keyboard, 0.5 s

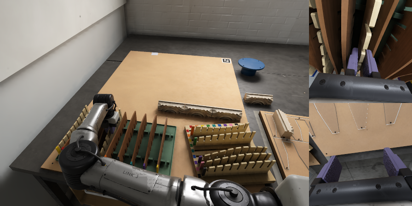R 803 536 358, 0 100 0, 98 0 -20, 94. L -222 657 589, 0 100 0, 98 0 -19, 15. Camera 756, 0 64 77, 100 1 0

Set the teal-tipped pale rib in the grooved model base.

L> r1 x15
